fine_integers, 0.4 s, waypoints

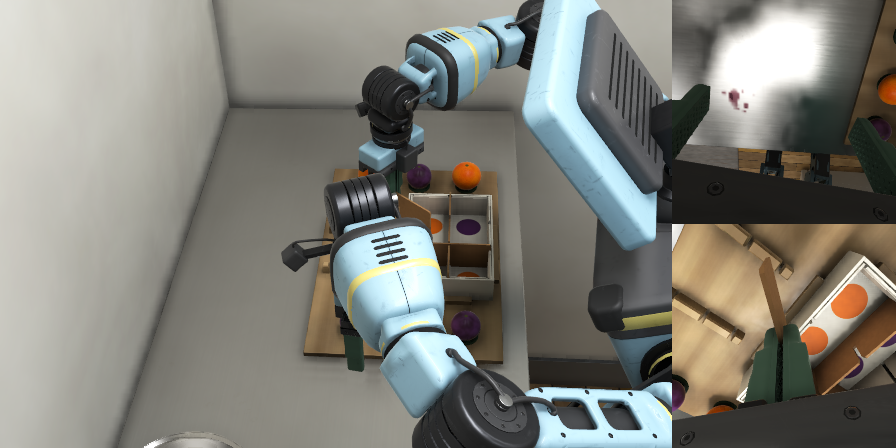R 521 -241 1035, 1 0 -100, -52 -85 -1, 2. L 467 174 1157, 0 0 -100, 0 -100 0, 110. Base. Camera 249 972 2074, 22 -71 -66, -97 -24 -6
52063,-24122,103497,-30201,8532,-158,185,46710,17404,115714,31409,-2,-29,11000,0,0,0

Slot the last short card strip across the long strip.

44913,-25806,103438,-31419,-986,14,0,46728,17427,115822,31410,2,-9,11000,-4,5,0
